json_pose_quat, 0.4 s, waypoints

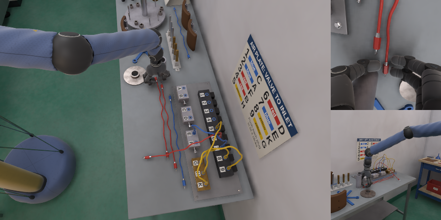R 483 -964 7, 9 4 -100, -38 93 1, 20, tips 0 -22 158, 15 20 160, -15 20 160. Base. Camera -252 -1130 1041, 46 7 -88, 13 -99 -1
{"arm": {"position": [0.483, -0.964, 0.007], "rotation": [0.047, -0.191, 0.980, 0.013], "gripper": 0.020, "thumb": [0.000, -0.022, 0.158], "index": [0.015, 0.020, 0.160], "middle": [-0.015, 0.020, 0.160]}, "base": [0.000, 0.000, 0.000]}

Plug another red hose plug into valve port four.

{"arm": {"position": [0.483, -0.962, -0.004], "rotation": [0.048, -0.193, 0.980, 0.012], "gripper": 0.019, "thumb": [0.000, -0.022, 0.159], "index": [0.015, 0.021, 0.160]}, "base": [0.000, 0.000, -0.001]}
